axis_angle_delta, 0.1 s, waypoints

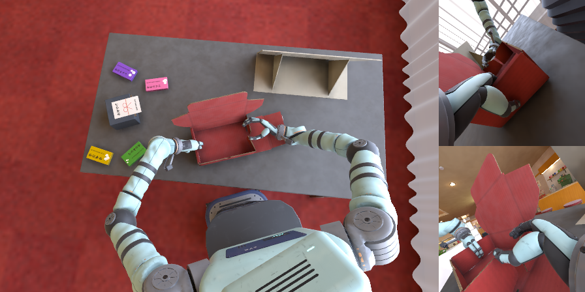R 439 -107 849, -14 97 -18, 96 18 21, 46, tips 27 18 103, 18 75 105, 7 77 105. L 446 122 807, 9 -12 -99, 3 99 -12, 3, tips 13 -34 102, 17 -49 104, 5 -50 105. Base. Camera 199 66 1886, 21 -4 -98, -27 -96 -2

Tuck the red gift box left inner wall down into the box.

right position: -0.2 -0.1 -0.9; rotation: -0.23 0.97 0.06 0.9; gripper: 5.9; thumb: -1.3 -1.3 0.1; index: 0.0 -0.1 0.0; middle: -0.4 -0.2 0.0
left position: 0.6 0.0 -0.5; rotation: -0.06 -1.00 0.00 7.1; gripper: 0.0; thumb: 0.4 -2.7 -1.6; index: 0.0 2.2 -1.1; middle: -0.1 1.4 -0.7
base: 0.1 0.0 0.0
